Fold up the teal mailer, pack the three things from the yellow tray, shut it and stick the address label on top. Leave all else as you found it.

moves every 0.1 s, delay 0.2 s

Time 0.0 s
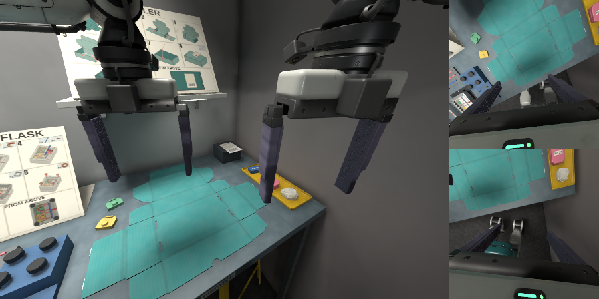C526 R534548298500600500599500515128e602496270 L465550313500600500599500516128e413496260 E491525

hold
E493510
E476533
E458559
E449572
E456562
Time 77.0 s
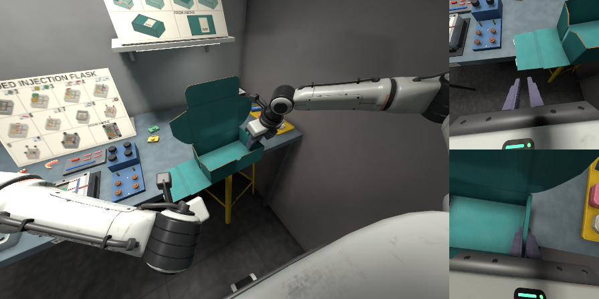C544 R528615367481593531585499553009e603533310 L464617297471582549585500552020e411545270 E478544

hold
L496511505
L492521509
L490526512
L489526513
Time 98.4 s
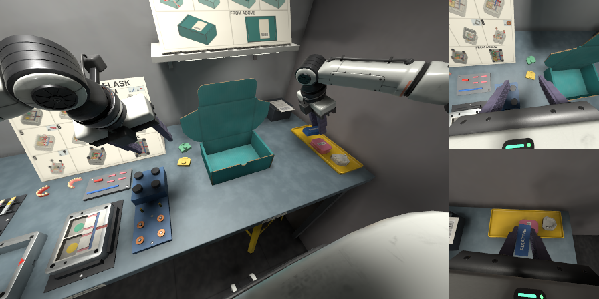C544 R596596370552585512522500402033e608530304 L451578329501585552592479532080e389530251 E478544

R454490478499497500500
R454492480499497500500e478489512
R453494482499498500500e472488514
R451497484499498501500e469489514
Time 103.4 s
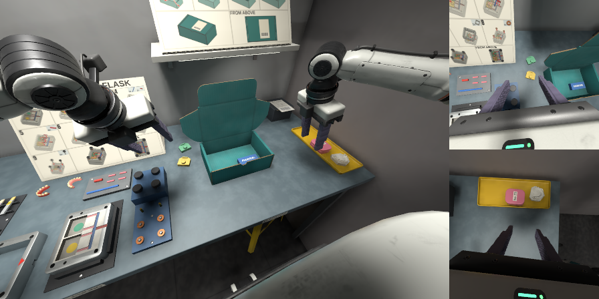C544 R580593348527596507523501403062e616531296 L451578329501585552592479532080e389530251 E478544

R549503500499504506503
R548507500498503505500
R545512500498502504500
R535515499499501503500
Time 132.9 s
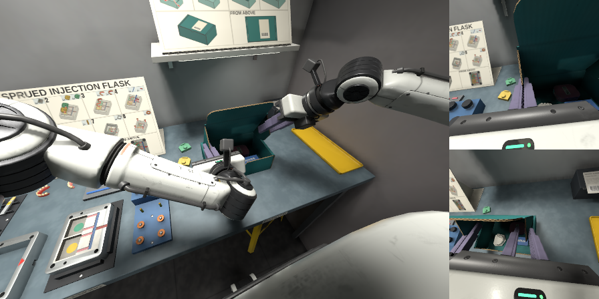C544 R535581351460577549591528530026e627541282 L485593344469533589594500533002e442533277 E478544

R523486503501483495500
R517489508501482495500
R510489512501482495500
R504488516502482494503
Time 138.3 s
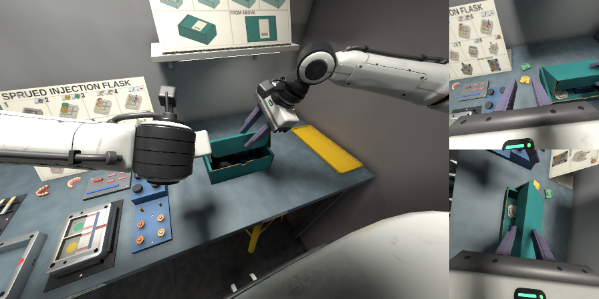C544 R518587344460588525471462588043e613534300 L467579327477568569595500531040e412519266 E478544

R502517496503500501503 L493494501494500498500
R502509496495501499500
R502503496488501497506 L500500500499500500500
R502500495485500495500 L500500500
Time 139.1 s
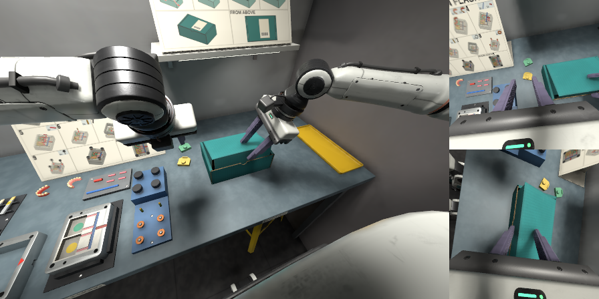C544 R519593339463592515470473591054e615535299 L464575327481579558595500531044e406517261 E478544

R502508496487501496500
R501511497491501497500
R501514498494500498503
R501516498495500498500
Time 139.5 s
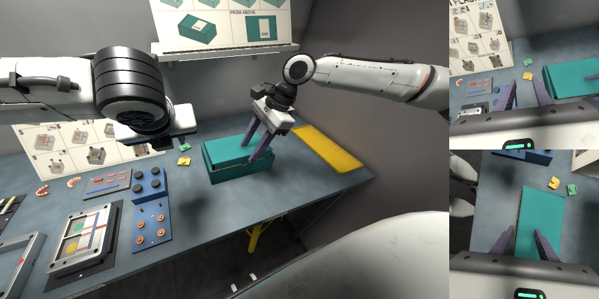C544 R520595337468595496469494595057e608533305 L464575327481579558595500531044e406517261 E478544

R501513499
R500507500
R501498500
R501486500
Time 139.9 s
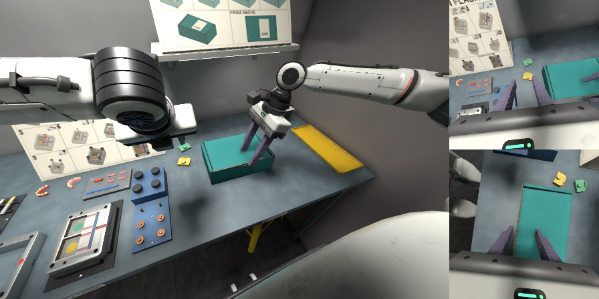C544 R520600336470595491469499595060e606534307 L464575327481579558595500531044e406517261 E478544

R500473501
R500465500
R499466500
R499473500e496489501
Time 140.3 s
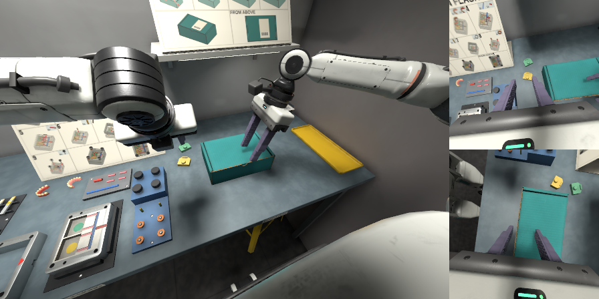C544 R520592336470595491469500595060e606533306 L464575327481579558595500531044e406517261 E478544

R500483500e498492500
Re499496500
hold
hold
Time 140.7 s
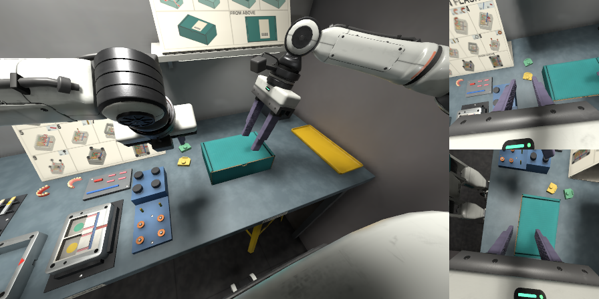C544 R520582336471595491469500595060e605529307 L464575327481579558595500531044e406517261 E478544

R500500500
B495500500
B483500500
B468500500
R501498498500500500500 B460500500
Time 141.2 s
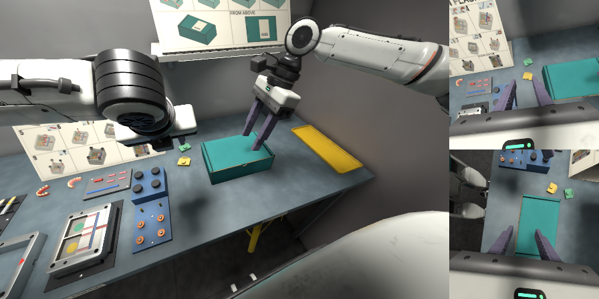C544 R520582336471595491469500595060e605529306 L464576327481579558595500531044e407517261 E478544

B463500501
B475500501
hold
hold
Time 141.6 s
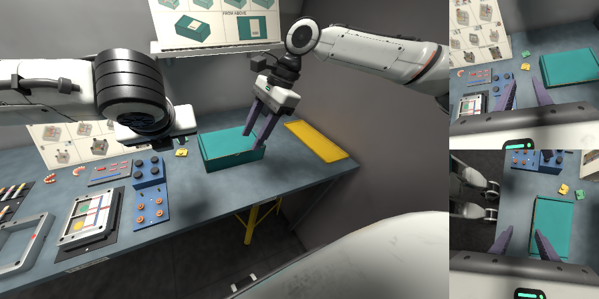C544 R520582336471595491469500595060e605529307 L464575328481579559595500531044e406517262 E478544

hold
hold
R500500499
hold
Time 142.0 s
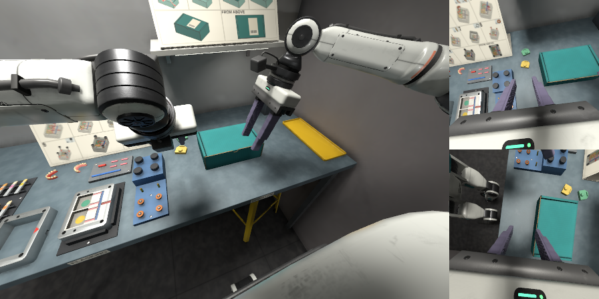C544 R520582336471595490469500595060e605529306 L464576327481579558595500531044e407517261 E478544

hold
hold
R509500513504501500500
R518501528509501499497
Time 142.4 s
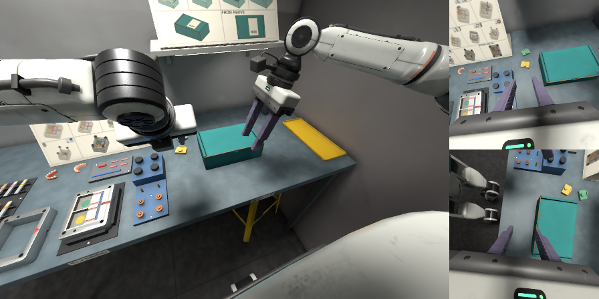C544 R520582336471595490469500595060e605529307 L464575327481579558595500531044e406517261 E478544

R525501537512502499500
R528501542513502499500
R530501544514502499500
R530501545515503499496
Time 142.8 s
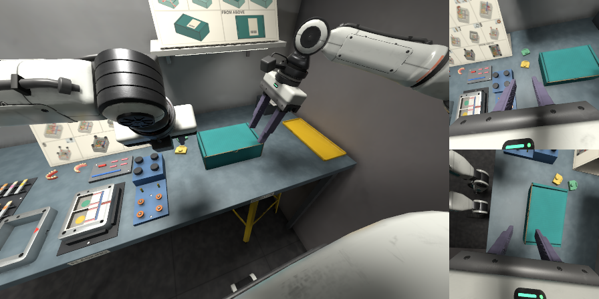C544 R528582348471596504471487595060e608530304 L464575327481579558595500531044e406517261 E478544

R530501544515503499500e511503490
R530501544515502499500
R530501544515502499500
R530502544514503498496
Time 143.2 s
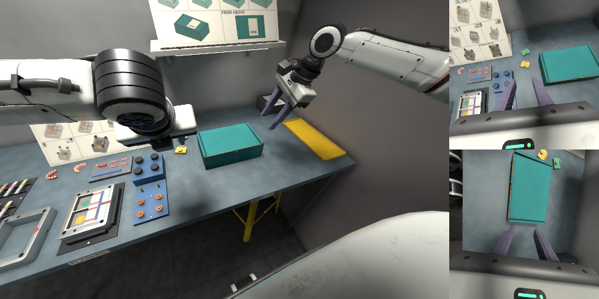C544 R540583365473594522474470592053e613533300 L464575327481579558595500531044e406517261 E478544

R529501545514503499500
R529501545515502499500
R530501544515502499500
R529501544515503499496
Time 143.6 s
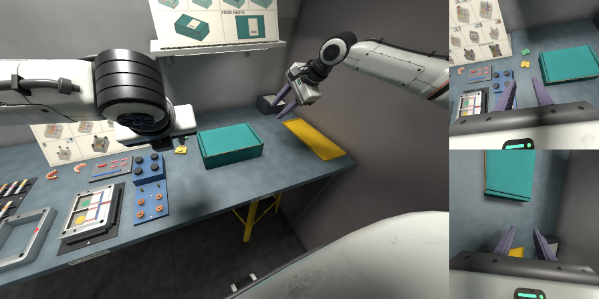C544 R555584387476586545476450583049e616535298 L464576327481579558595500531044e406517261 E478544

R529500544515503499500e500501500
R529501544515502499500
R526503545514502499500
R522507543512502499500
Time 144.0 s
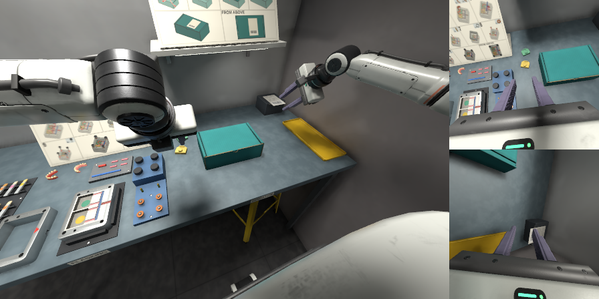C544 R568584407479574563478433571045e616537297 L464575327481579558595500531044e406517261 E478544

R512510535508502500500
R502513525504501500500
R498509514
hold
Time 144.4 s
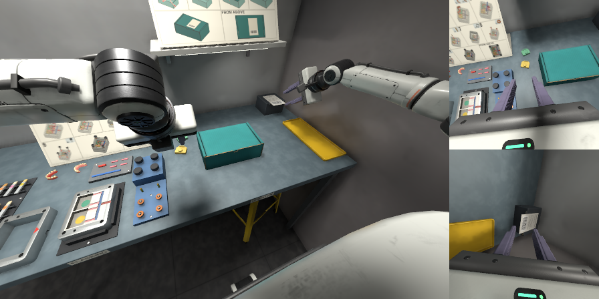C544 R576588423481565574479424561045e613539301 L464575327481579558595500531044e406517261 E478544

hold
hold
hold
hold
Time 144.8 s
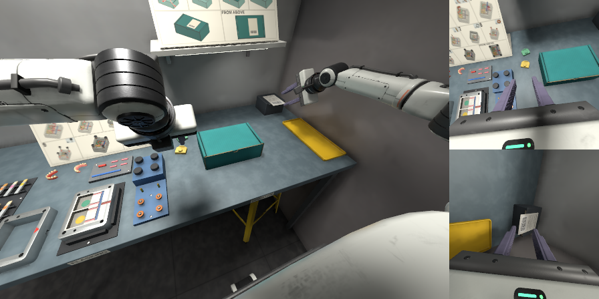C544 R575589426481564574479424561045e610540304 L464575327481579558595500531044e406517261 E478544

R499500501
hold
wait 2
R498506507
R497512513
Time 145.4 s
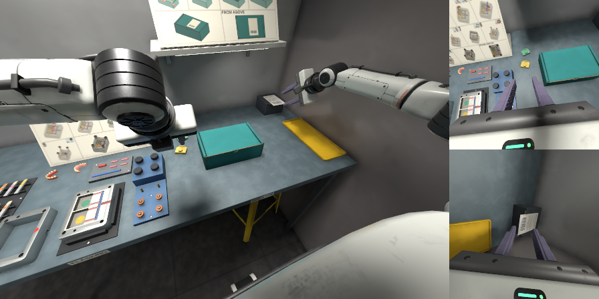C544 R575589426481564574479424561045e610540304 L464575327481579558595500531044e406517261 E478544

R496515516
R497514516
R497513515
R497512513
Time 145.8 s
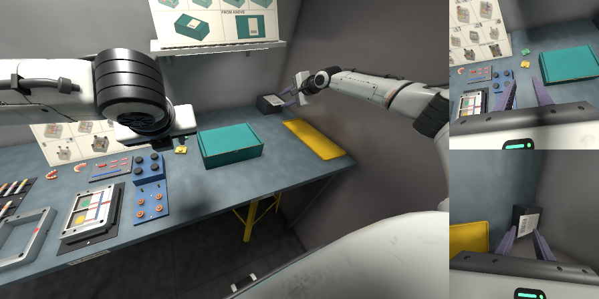C544 R574593430481564574479424561045e605542308 L464575327481579558595500531044e406517261 E478544

R498507508
R499502503
hold
R500500500500500500460
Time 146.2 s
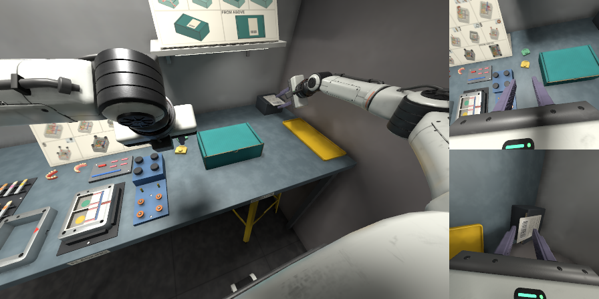C544 R573598435481565574478424561045e599545312 L464575327481579558595500531044e406517261 E478544

R500500500500500500460
R500500500500500500460
hold
R501500500500500500469
R500500500
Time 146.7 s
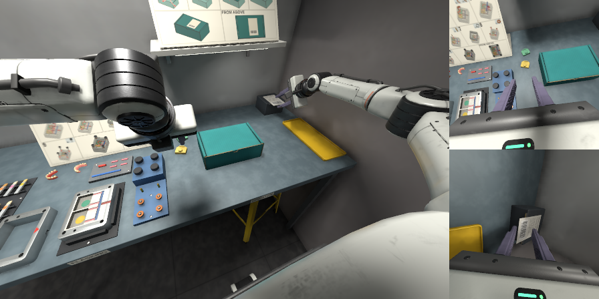C544 R572598436481564574479424561042e599545312 L464575327481579558595500531044e406517261 E478544

hold
hold
R500501500
R500495501
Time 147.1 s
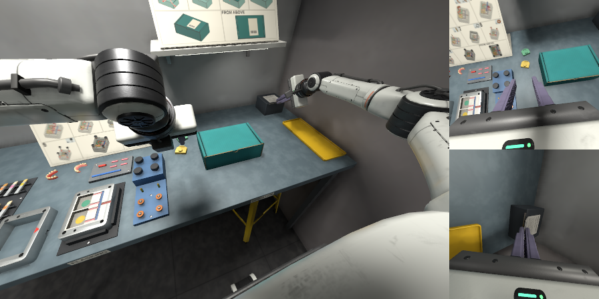C544 R572597436481564575479423560003e599545312 L464575327481579558595500531044e406517261 E478544

R499483504
R497470506
R497465505e492484504
R501462499e501481498
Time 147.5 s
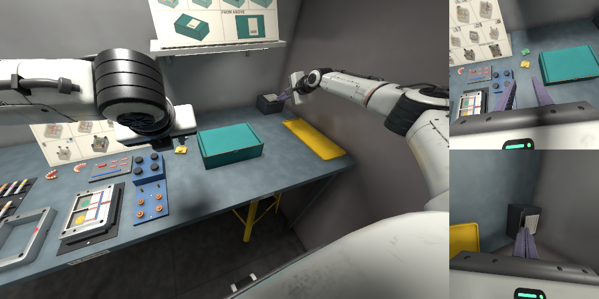C544 R572593437481564574479424561000e597544313 L464575327481579558595500531044e406517261 E478544

R504461491
R506467486
R505475486
R503487491
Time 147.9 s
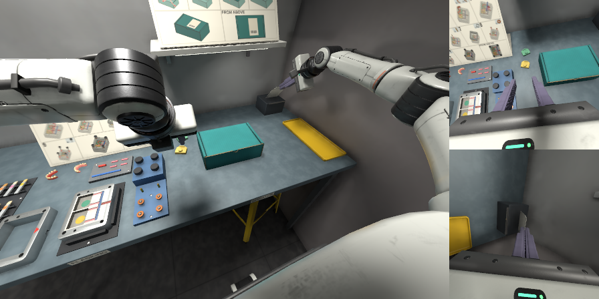C544 R572577437481564574478424561000e598537313 L464575327481579558595500531044e406517261 E478544

hold
R500500500
hold
R500500497
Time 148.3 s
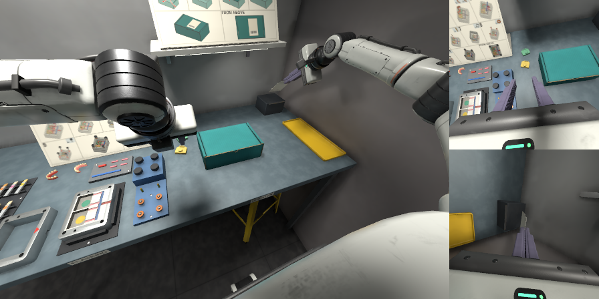C544 R574570433482564574479424561000e602534310 L464576327481579558595500531044e406517261 E478544

R499500483
R497500469
R485500462
R470501461
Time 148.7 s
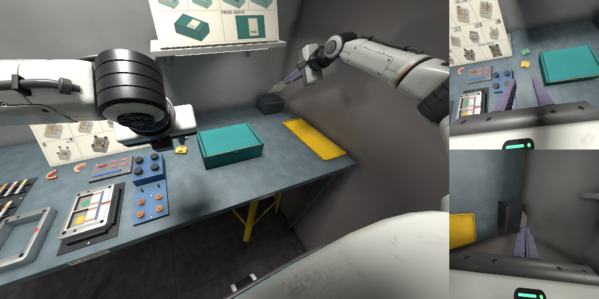C544 R574571429481564574479424561000e606534307 L464576327481579558595500531044e406517261 E478544

R462501463e512497487
R460501464
R460501464
R461501464
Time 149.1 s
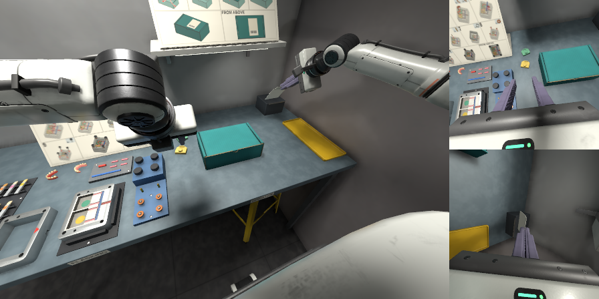C544 R565571415482564575479423561000e614535299 L464576327481579558595500531044e406518261 E478544

R461501464
R460501464500500500500
R460501464500501500500
R461501464e487491511
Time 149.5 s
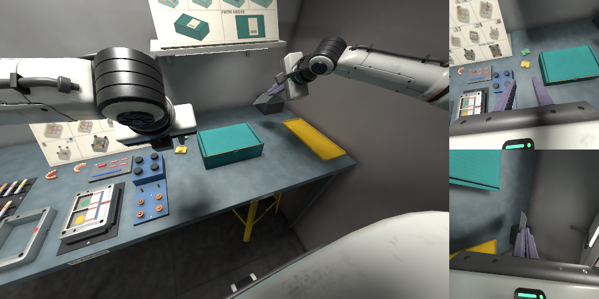C544 R546571397482564575479423561000e615534298 L464575327481579558595500531044e406517261 E478544

R461501464
R461501464
R462501465
R463501466499500500500
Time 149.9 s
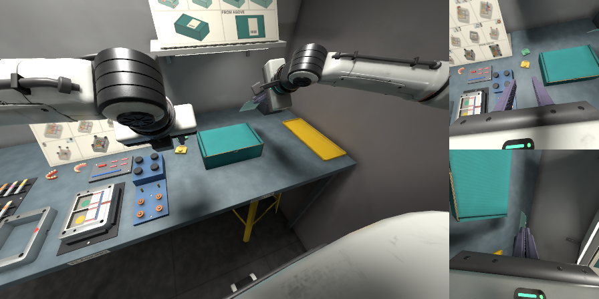C544 R529571381483564575479423560000e610531303 L464575327481579558595500531044e406517261 E478544

R469501472e475490515
R478501480e481490510
R489500489
hold
